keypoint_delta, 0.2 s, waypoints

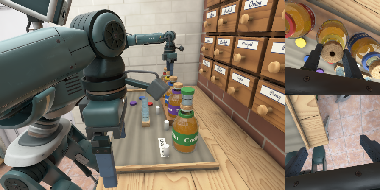R -62 209 228, 0 100 0, 0 0 -100, 110. L 159 234 928, 1 100 1, 19 1 -98, 42. Base. Camera 443, -2 38 93, 100 5 0

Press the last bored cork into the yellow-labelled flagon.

R500500500 L500514500497500509500500489 B500500500
